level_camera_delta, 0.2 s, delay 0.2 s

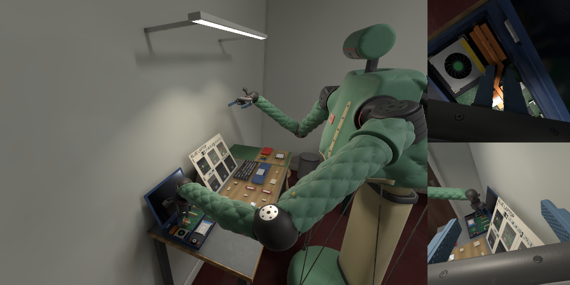R 142 297 1374, -73 14 -67, -68 -2 73, 110. L -217 741 753, -22 97 -8, -31 0 95, 13. Base. Camera 771, -2 38 92, 100 6 0

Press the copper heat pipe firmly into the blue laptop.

R500500500500500500500 L506492507500500500487 B500500500
